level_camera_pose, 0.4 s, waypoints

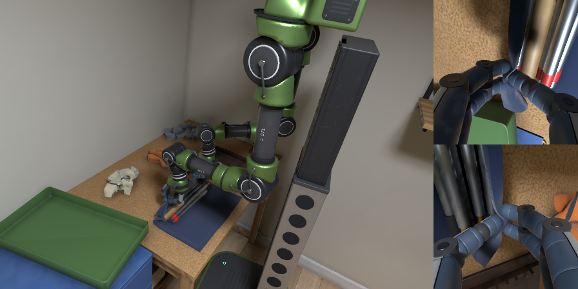R 13 848 1086, -32 93 19, -81 -37 46, 0, tips 0 -11 144, 12 3 146, -12 3 147. L -93 848 903, -32 93 19, 81 37 -46, 0, tips 0 11 144, 12 -4 146, -12 -4 147. Base. Camera 939, 7 52 85, 99 -13 0
R503712522468593519419463546000t500500500i500500500m500500500 L477712476468593519581537454000t500500500i500500500m500500500 B500500500

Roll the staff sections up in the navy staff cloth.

R511713517456586525425450543000t500520490i500484492m500485492 L484713472456586525575551457000t500480490i500515492m500517491
